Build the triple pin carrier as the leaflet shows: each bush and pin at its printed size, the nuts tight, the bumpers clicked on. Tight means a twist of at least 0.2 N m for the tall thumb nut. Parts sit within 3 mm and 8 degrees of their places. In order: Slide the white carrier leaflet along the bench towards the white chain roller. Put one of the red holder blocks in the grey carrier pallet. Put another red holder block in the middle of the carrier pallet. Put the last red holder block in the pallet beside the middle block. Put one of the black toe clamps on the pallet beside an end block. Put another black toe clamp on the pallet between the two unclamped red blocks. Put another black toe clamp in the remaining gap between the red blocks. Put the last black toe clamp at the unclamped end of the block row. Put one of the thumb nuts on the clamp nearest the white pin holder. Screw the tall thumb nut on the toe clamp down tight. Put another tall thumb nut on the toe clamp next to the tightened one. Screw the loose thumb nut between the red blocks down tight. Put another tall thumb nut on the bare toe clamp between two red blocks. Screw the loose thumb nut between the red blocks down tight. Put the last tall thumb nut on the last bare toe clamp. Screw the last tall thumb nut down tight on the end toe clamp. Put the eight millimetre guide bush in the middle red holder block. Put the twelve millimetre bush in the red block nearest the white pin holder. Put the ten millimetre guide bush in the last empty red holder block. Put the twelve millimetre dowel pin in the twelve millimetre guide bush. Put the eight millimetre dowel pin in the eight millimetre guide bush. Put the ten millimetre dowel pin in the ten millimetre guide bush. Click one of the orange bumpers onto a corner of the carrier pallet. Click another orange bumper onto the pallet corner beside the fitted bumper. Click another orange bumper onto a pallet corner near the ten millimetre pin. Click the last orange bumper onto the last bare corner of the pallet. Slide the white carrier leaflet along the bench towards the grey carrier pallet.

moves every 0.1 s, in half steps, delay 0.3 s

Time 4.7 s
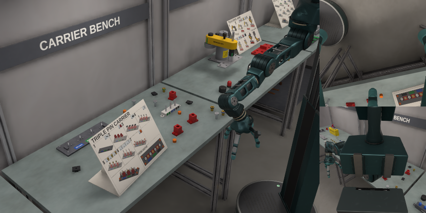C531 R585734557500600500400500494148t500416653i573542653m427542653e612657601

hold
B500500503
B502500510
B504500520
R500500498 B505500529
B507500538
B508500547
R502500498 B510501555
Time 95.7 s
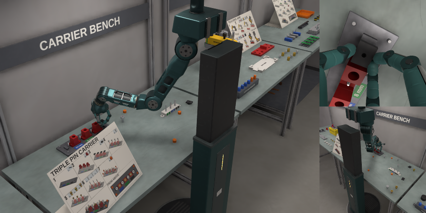C531 R414775665505599510574503433021t500461653i509505649m493504652e489724640

R500512500
R500510500
hold
hold
Rm505497497
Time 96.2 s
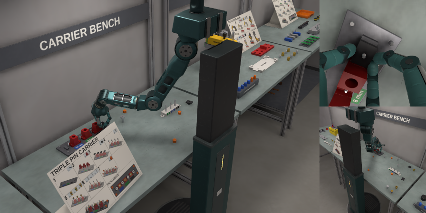C531 R413780665505599510574503433021t500461653i509505649m493504651e489724640

R501500501t500505499i506503502m497501500
Rt500502499i517510503m483510501
R500500500t500499499i524514503m474515501
Rt500498500m474515501
hold
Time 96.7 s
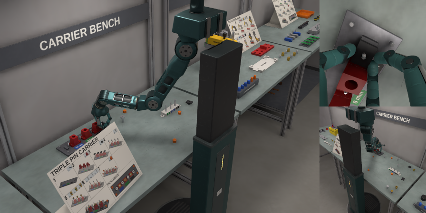C531 R414780665504599510574503433024t500461653i512507650m492505651e490724640

Ri505503500m494504500
Ri502501500
hold
hold
R500478500
R503454503500502500500
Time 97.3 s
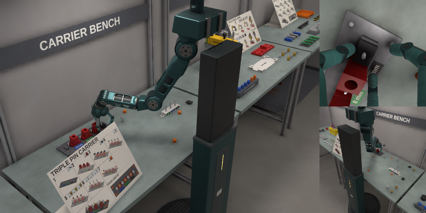C531 R414780665504599510574503433063t500460653i534520653m465520652e490724640

R511428517500508500500
R523404534499518501500
R540392559500530503500
R556394583500542503500
R564414597499550504500
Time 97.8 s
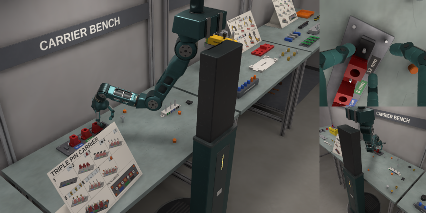C531 R416765669504599509569504428063t500460653i534520653m465520652e489723641

R568438604499554504500
R571466607500556503500
R571486607500556503500
R571496607500556503500
R571500607500554503500
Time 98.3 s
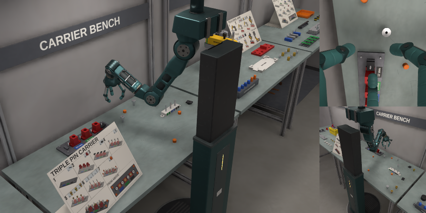C531 R431745692502600507534506406063t500460653i534520653m465520652e489722649

R571500607500554503500
R570500606500554503500
R570500606500552503500
R568498604500552503500
R570498606499550501500
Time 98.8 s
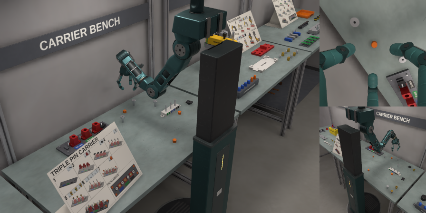C531 R451744721502600504482505402063t500460653i534520653m465520652e492719664

R570498606499548501500
R568498604500548503500
R567498600500546503500
R557498585499536501500
R543498565500526500500
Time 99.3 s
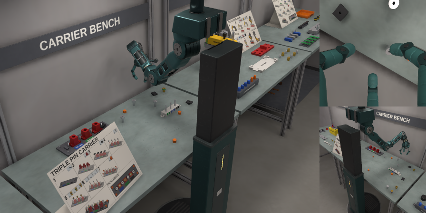C531 R472744753500600501434501425063t500460653i534520653m465520652e495707687

R526500537501516499500
R510500516501508499500
hold
hold
R500500500
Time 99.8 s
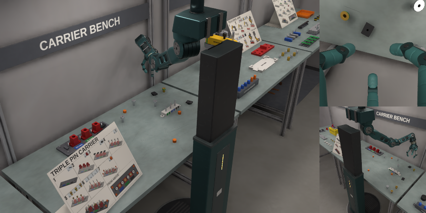C531 R483744768500600500419500441063t500460653i534520653m465520652e497696699

hold
R500504500
R500514500e500516500
R499530499e500534500
R499542499e500544500
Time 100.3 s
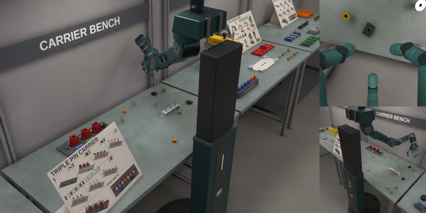C531 R483744769500600501419501441063t500460653i534520653m465520652e497695699

R500552500e501544499
R500550500e501542499
R500544500e500540500
R500538500e500540500
R500540500e501540501
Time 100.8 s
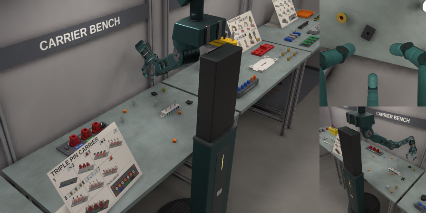C531 R483755769500600501419501441063t500460653i534520653m465520652e497703699

R500540500e500542500
R500536500e500542500
R500528500e501540501
R500514500
hold
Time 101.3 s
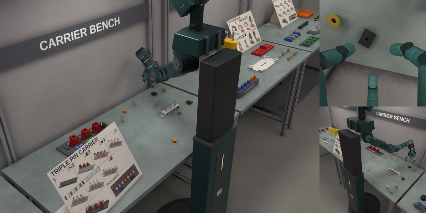C531 R483766769500600501419501441063t500460653i534520653m465520652e497715699

hold
hold
hold
R499518501499500501500
R499536501
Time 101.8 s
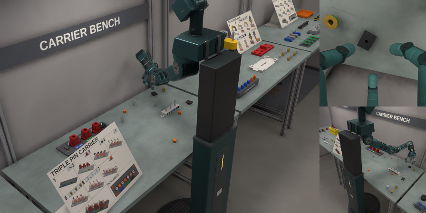C531 R483768769500600501419501441063t500460653i534520653m465520652e497720699

R499546501
R500546500
R500528500
R500510500
hold
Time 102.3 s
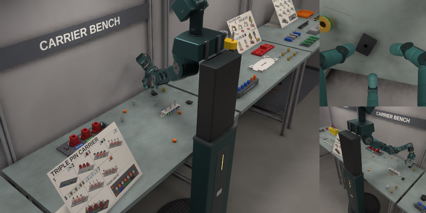C531 R482776769500600500419500441063t500460653i534520653m465520652e497720699

hold
R500510500
R501522501
R500526503
R501526501
R500516500
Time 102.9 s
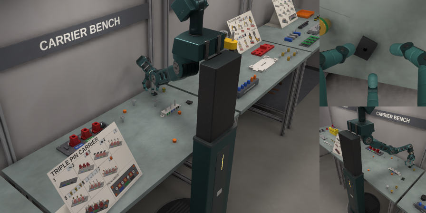C531 R482780769500600500419500441063t500460653i534520653m465520652e497720699

R500506500
hold
hold
Rt500503500i497498500m502499500
Rt500505500i495497500m504498500
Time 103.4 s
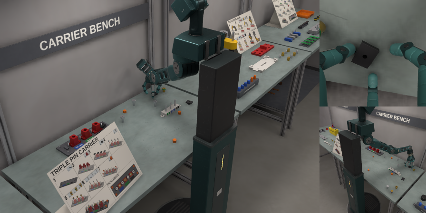C531 R483785769500600500419500441063t500460653i534520653m465520652e497719700

Rt500505500m504498500
Rt500501500i495497500m504498500
Rt500499500i495497500m504498500
Rm504498500
Ri495497500m504498500
Ri495497500m504498500
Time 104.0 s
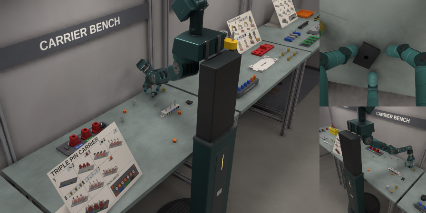C531 R483785769500600500419500441053t500464653i528516653m470517652e497719700

Rm504498500
Ri495497500m504498500
Ri495497500m504498500
Ri495497500m504498500
Ri495497500m504498500
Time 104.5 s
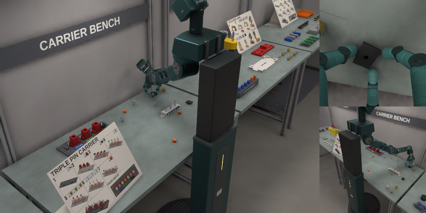C531 R483785769500600500419500441043t500463653i521512653m476514652e497719700

Ri495497500m504498500
Ri495497500m504498500
Ri500500499m504498501
Rm504498500
Rm505497500
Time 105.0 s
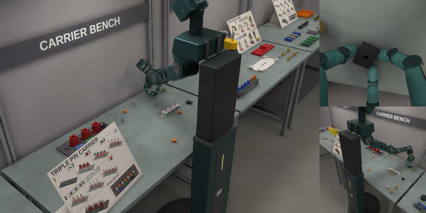C531 R483785769500600500419500441033t500463653i514508653m482511652e497719700

Rm505497500
R500500500m505497500
Rm506497500
Rm506497499
Rm504498499
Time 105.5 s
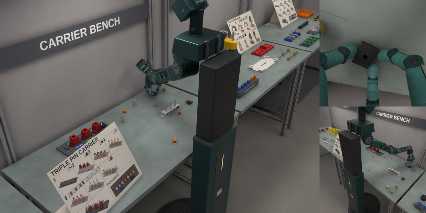C531 R482785769500600500419500441030t500463653i515509652m486508653e497719700

Rt500502499m502499498
Rm502499498
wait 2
Rt500504499i498499499m504498498
Rt500507499i494497498m507496497
Ri494497497m508496496
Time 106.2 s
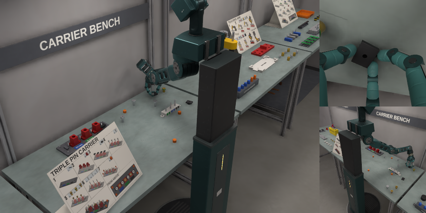C531 R483785769500600500419500441028t500462652i515509652m490506653e497719700

hold
Ri498499499
hold
R500496500i500500501
R497480497500498500500
R493458490500496500500i498499499
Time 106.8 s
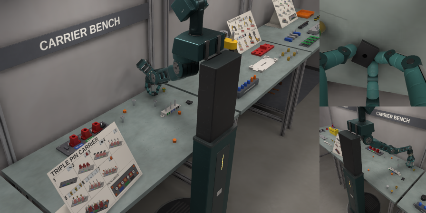C531 R483785769500600500419500441023t500463653i511506650m491505652e497719700

R479436470500490500500
R464426448500484500500
R447442423500474500500
R434466404499466499500
R430486397499462499500
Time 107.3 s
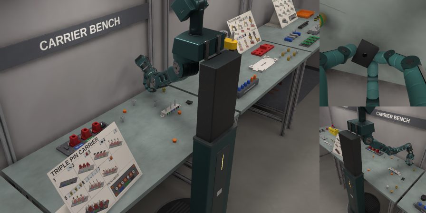C531 R479774765499600500422500437023t500462653i510506650m491505652e497723697

R427496397499462499500
R426502396497460500500
R426500396499458501500
R426500396499458501500
R427500397499458499500i500499500
